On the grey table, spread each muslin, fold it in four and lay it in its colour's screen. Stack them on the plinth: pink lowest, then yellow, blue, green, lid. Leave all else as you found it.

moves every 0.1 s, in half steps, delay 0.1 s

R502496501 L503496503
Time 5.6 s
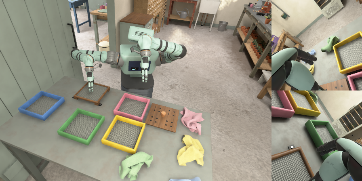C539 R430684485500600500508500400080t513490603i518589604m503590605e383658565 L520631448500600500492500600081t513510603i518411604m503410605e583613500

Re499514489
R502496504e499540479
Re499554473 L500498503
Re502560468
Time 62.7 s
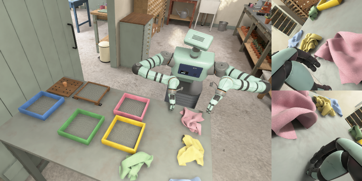C539 R578711461500600500488500401009t513528604i518550605m503551605e514660517 L636687438500600500564500577043t512488605i518433605m504433605e725653462

R485500509
R491500505
hold
Rt498498500
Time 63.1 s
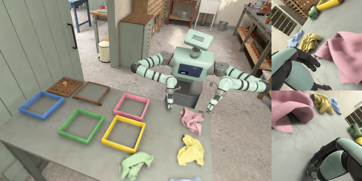C539 R575711462500600500488500401009t514528605i518550605m503551605e511660521 L636687438500600500564500577043t512488605i518433605m504433605e725653462

R499500502t497498500
hold
R504496498
R515492494504502498500
R526488490506502499500t499500500
R538484485507500501500t501501500
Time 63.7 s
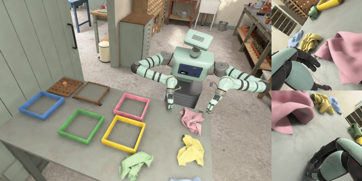C539 R577710461501600502487502401011t511527605i518550605m503551605e514659517 L636687438500600500564500577043t512488605i518433605m504433605e725653462

R545488483
R548492482
R545496483
R545498483
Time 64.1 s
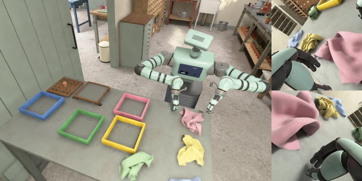C539 R585708457500600505487505401010t512528605i518550605m503551605e520658510 L636687438500600500563500577043t512488605i518433605m504433605e725653462

R543498486
R533498491
R523498493
R519500495
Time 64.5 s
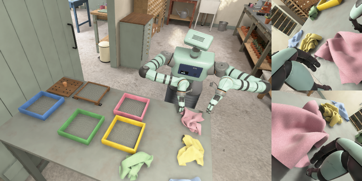C539 R595709454500600505487505401010t512528605i518550605m503551605e529658503 L636687437500600500564500577043t512488605i518433605m504433605e725653462

R515502497
R508502499
R504504501
R500504503
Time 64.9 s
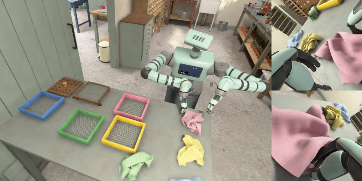C539 R598710452500600505487505401010t512528605i518550605m503551605e531659501 L636687437500600500564500577043t512488605i518433605m504433605e725653462

R499504502
R499502502
hold
Ri500501501
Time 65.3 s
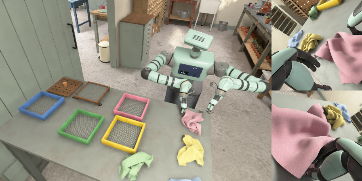C539 R598710452500600505487505401010t512528605i518550605m503551605e531660501 L636687438500600500564500577043t512488605i518433605m504433605e725653462

hold
R499502504
hold
Ri500502500
hold
R496502505
R491502505i501502501
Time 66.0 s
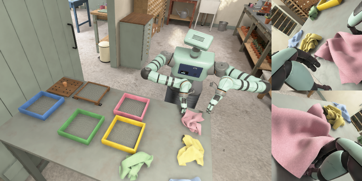C539 R598710452500600504487504401010t512528605i518550605m503551605e531660501 L636687438500600500564500577043t512488605i518433605m504433605e725653462

R482502509
R476502511
R473502514i500502501
R470502514
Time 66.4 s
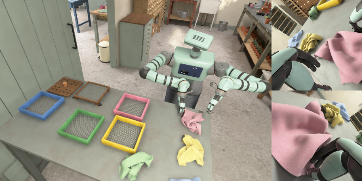C539 R594710454501600504487504401010t512528605i518550605m503551605e528660503 L636687438500600500564500577043t512488605i518433605m504433605e725653462

R470504514
R471504513
R471504513
R470504514
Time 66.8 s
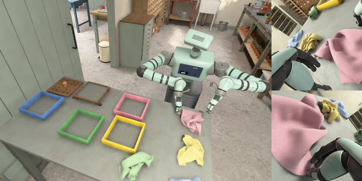C539 R589710456501600504487504401010t512528605i518550605m503551605e523660507 L636687438500600500564500577043t512488605i518433605m504433605e725653462

R470504514i499503501
R471504513
R471504513
R470504514i500503500
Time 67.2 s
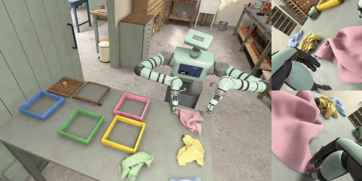C539 R582710459501600504487504401010t512528605i517550606m503551605e517659513 L636687438500600500564500577043t512488605i518433605m504433605e725653462

R470504514
R473504514
R474502513
R478502511i500502501
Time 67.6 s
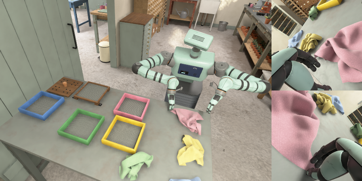C539 R576710461501600504487504401010t512528605i518551605m503551605e513659518 L636687438500600500564500577043t512488605i518433605m504433605e725653462

R488502508
hold
R497504503
hold
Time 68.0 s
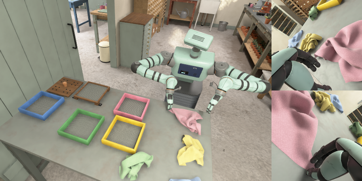C539 R575710462501600504487504401010t512528605i518551605m503551605e512659520 L636687438500600500564500577043t512488605i518433605m504433605e725653462

hold
Ri500501501
hold
R497502503t500496500i500506501m500504500 L497498503500502500500t500495500i500504500m500504500
R499494504t500491500i500513500m500509500 L496502505500510500500i500505500m500505500
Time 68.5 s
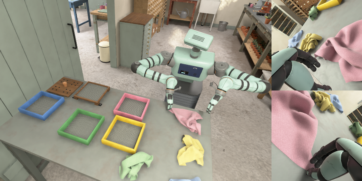C539 R575710462501600504487504401011t512527605i518551606m503552605e512659520 L636687438500600500564500577042t512488605i518433605m504433605e725653462

R500486503t500490500i500516500m500510500 L495504506500518500500t500495500m500505500
R500476500500498500500i500513499 L493506505500524500500t500495499i500503500m500502500
R500472503500492500500i500503499 L494510508500528500500t500499500i500501500
R500482503500480500500i500497500 L494510508500526500500t500495499i500503499m500502499
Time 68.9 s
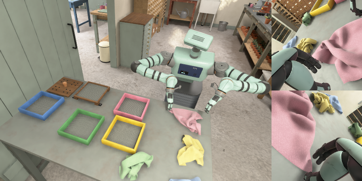C539 R575707462501600505488505401032t512518605i518566605m503561605e512657520 L635689438500600500574500567032t513483604i518438605m504437605e725655462

R503490500500472500500 L493506505500524500500t500501500i500501500m500501500
R503494500501468498500 L492506504500524500500
R503496500501468498500 L493508505498524499500
R503496500498468499500 L493508505500522497500
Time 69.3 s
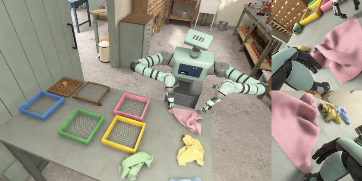C539 R575705462500600505510505401031t512517605i518562606m503561605e510657523 L633691439500600500586500551031t513482604i518439605m504438605e726658462

R503494500498468499500 L493506505501522498500
R502494501498468499500 L493506505500524500500
R502494501500466500500 L493506505500524500500
R503494500500468500500 L495508506500524500500
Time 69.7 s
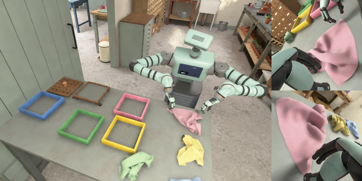C539 R576705461499600504534504406031t512517605i518562606m503562605e508659525 L632693440501600500594499535032t512483604i518439605m504438605e725661461

R503494500498468499500 L495508506500522500500
R503494500498468499500 L493506505500522500500
R503494500500468500500 L493506505500524500500
R503496500500468500500 L493506505501524498500
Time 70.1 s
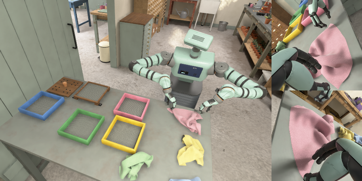C539 R576704461498600504556504417031t512517605i518562606m503562605e508660527 L630695441501600500598499518032t512483604i518439605m504438605e723664460

R504494501500468497500 L493506505501524498500
R502494501498466499500 L495506503500522500500
R502496501500466500500 L493508505500522500500
R504494501500468500500 L493508505498524499500
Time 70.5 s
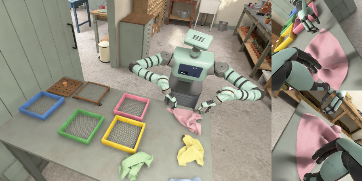C539 R577704460498600503575503434031t512517605i518562606m503562605e508662526 L629698441502600500600498500032t512483604i518439605m504438605e720667459

R504494501500468500500 L493506505498524499500
R503494500500468500500 L495506506500522500500
R503494500498470499500 L495506506500520500500
R502496501498478499500 L496504505501516498500
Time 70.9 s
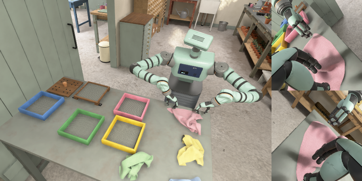C539 R577703460498600502589503455031t512517605i518562606m503562605e510664523 L628700442502600499598498482032t512483604i518439605m504438605e717669458

R502496501500486500500 L497502503500512500500
hold
R500496503500498500500
hold
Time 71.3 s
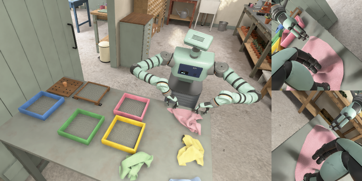C539 R577702460498600502593503463031t512517605i518562606m503562605e511665522 L627701442502600499597498475032t512483604i518439605m504438605e716671457

R500498503
R502500501 L499500502
R502506501 L500506503
R502512504 L500516503
R502518504 L500524503
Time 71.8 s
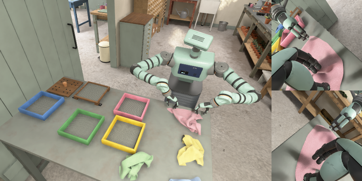C539 R578704460498600502593503463031t512517605i518562606m503562605e511666522 L627702442502600499597498475032t512483604i518439605m504438605e716672457

R503520503499500502500 L501528506501500498500
R503520503 L501526506
R502516504 L500520503
R502512504 L500512503
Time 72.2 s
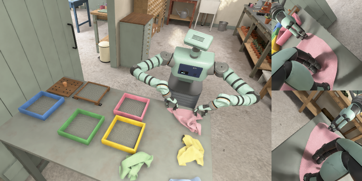C539 R578709460497600502593503463031t512517605i518562606m503562605e511668522 L627708443503600500597497475032t512483604i518439605m504438605e716675458

R502508501 L500508503
R500504500 L500506503
R500502503
L500502500
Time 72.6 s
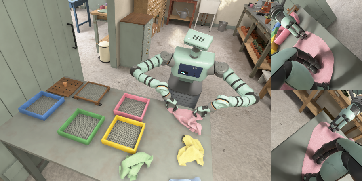C539 R578710460498600501593503463031t512517605i518562606m503561605e511669522 L627710443503600500597497475031t512483604i518439605m504439605e716676458

R499502502 L500502500i500499500
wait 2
Lm500499501
Rt501504500i500496500m500496500 Lt500497500i500503500m500503500
Rt501505500i500494500m500495500 Lt500496500i500504500m500504500
Rt500505500m500495500 Lt500496500
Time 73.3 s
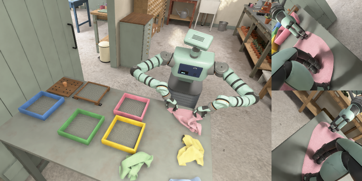C539 R578710460498600501593502463029t512519605i518561606m503560605e511670522 L627710443503600500597498475029t513482604i518440605m504440605e716676458

Rt500505500i500494500m500495500 Lt500496500i500504500m500504500
Rt500504500i500494500m500495500 Lt500496500i500504500m500504500
Rt500504500i500494500m500495500
Rt500505500i500494500m500495500 Lt500496500i500504500m500504500
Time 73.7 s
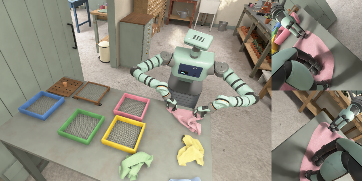C539 R578710460498600501593502463017t513524605i518554606m503554605e511670522 L627710443503600500597498475020t513477604i518444605m504445605e715676458

Rt500505500i500494500m500495500
Rt500505500i500494500m500495500 Lt500497500i500503500m500504500
Rt500505500i500494500m500495500 Lt500496500i500503500
Rt500505500i500493500m500495500 Li500503500m500504500
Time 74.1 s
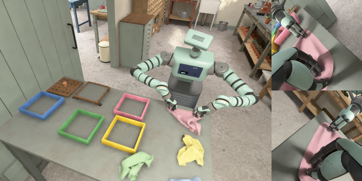C539 R578710460498600501593502463006t513530605i518548606m503548605e511669522 L627710443503600500597497475013t513474604i518447605m504449605e715676458

Rt500505500i500493499m500495500 Lt500496500i500504500
Rt500505500i500492498m500494500 Lt500496500m500504500
Rt500505500i500493498m500494500 Lt500496500i500504500m500504501
Rt500506500m500495500 Lt500496500i500505500
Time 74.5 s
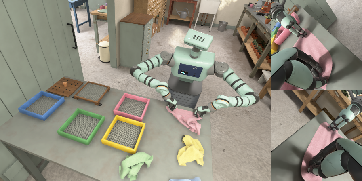C539 R578710460498600501593503463000t513534605i518544606m503543606e511669522 L627710443503600500597497475007t513470604i518449605m504452605e715676458

R499502502t500507499m500498499 Lt500496500i500505500m500504500
Rt502518493i498489495m501494496 Lt500496500i500501500m500505500
Rt504530486i497481490m501489494 Lt500496500m500505500
Rt505534482i496477487m501488494 Lt500495500m500506499
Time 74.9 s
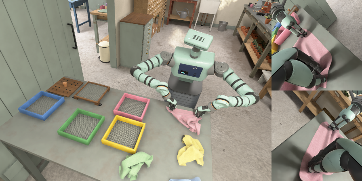C539 R578711460498600501593503463000t511538605i517541605m503540605e511669522 L627710443503600500597497475000t513467605i518451606m504456606e715676458

Lt500494499m500502499
Li500504499m500503498
Lt501483493i499512496m500507496
Ri496481489 Lt503473486i499519492m501511494
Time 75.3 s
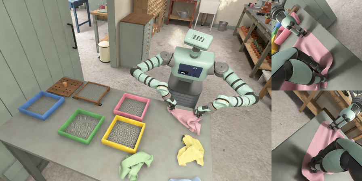C539 R578711460497600501593503463000t512541604i518538604m504538605e511670522 L627710443503600500597497475000t513466606i518450606m503457606e715676458

Lt504468482i498521490m501513493
Li500520490
hold
hold
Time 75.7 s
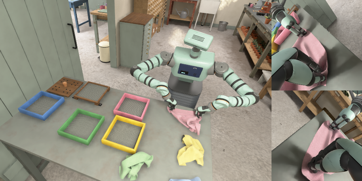C539 R578711460497600501593503463000t512541604i518538604m504538605e511670522 L627710443503600500597497475000t514463605i518454605m503459605e715676458

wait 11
R499496502t505528485i496482490m501491495 L502496501
R497490503t503513494i499495497m500502499 L502492501
R497484503t502488500i501513501m500516500 L500486503
R497478503t501473501i500522502m499526502 L500482503
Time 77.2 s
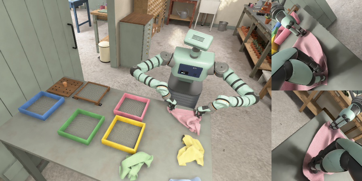C539 R578710460497600501593503463000t511541604i518539604m503539605e511669522 L627710443503600500597497475000t514463605i517454605m504459605e716676458

R496476505t501473501i500522501m499522500 L500480503
R496476505t501478501i499518500m500515500 L500480503499500502500
R495478503 L502480501
R496480502 L502482501
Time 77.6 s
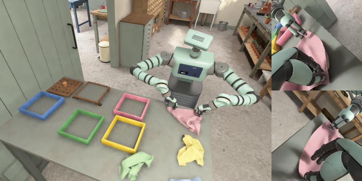C539 R577705461497600501593503463035t513516605i519562606m503564605e510666523 L627706443502600499597497475000t514463605i517454605m504460605e716673458

R497482503i499502500 L502484501
R499486502 L500488503
R499492502
hold
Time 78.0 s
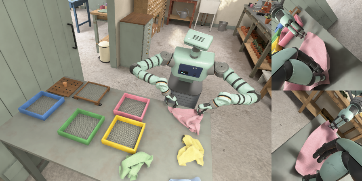C539 R576702461497600501593503463040t513513605i518565605m503566605e510665523 L627704443502600499597498475000t514463605i517454605m504460605e716672458

hold
hold
R500496503 L502488501500498500500
R500494503 L503476500500492500500
R500492503498498499500 L503466500499488502500
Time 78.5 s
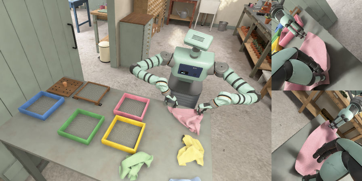C539 R576702461497600501593503463040t513513605i518566605m503566605e510664523 L627702443502600499597497477000t514463605i517454605m504460605e716670458

R499490502 L504460501499486502500
R499490502 L506456499500484500500
R500490503 L506456499500484500500
R499490504 L504458501502484501500
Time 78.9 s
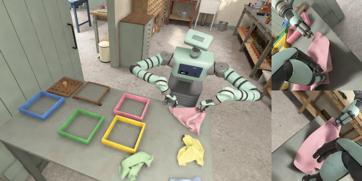C539 R576701461498600501593502464040t513513605i518566605m503566605e510664524 L628695442502600499599498486000t514463605i517454605m504460605e718666458

R497490503 L504458501502484501500
R499492502 L504456498499484502500
R500492503 L504456498499484502500
R500490503 L504456501500484500500
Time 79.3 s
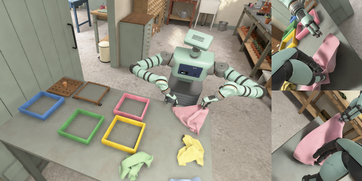C539 R576699461498600501593502464040t513513605i518566605m503566605e509663524 L629685441501600499600499500000t514463604i517454605m504460605e720659458

R499490502 L504456501500484500500
R499490502 L504456501500484503500
R500490503 L506458499500486503500
R500490503 L504466501500488500500
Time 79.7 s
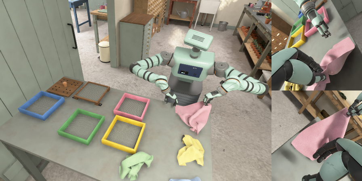C539 R575698461498600501593502464040t513513605i518566605m503566605e509662524 L630677441500600500599500511000t515463604i517454605m504460605e720654459

L502478501500492500500
L502488501500496500500
L502494501
hold
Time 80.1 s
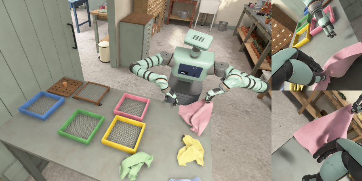C539 R575697461498600501593502464040t513513605i518566605m503566605e509662524 L630672441500600500598500518000t515463604i517454605m504461605e721651460

R500496503
hold
hold
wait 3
R499494502t500499500i500501500m500501500 L498482499500498500500
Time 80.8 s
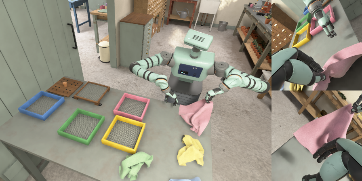C539 R575697461498600501593502464040t513513605i518566605m503566605e509662524 L630672441500600500598500518000t515463604i517454605m504461605e721651459

R496488499498502499500t500494500i500507500m500507500 L498466493500496500500
R493482497498504499500t500488500i500512500m500512500 L499450489500492500500
R493480497t500483500i500516500m500516500 L497440487499492502500
R493478497498504499500t500485500i500514500m500514500 L497438485497492500500
